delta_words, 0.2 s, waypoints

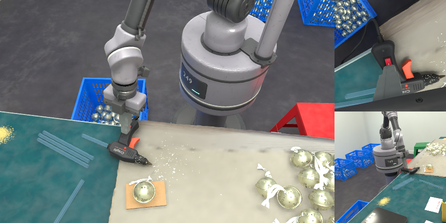R -129 697 436, -9 98 -19, 91 0 -41, 0. Camera 744, 0 81 58, 100 0 0

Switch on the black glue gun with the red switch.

R down 5
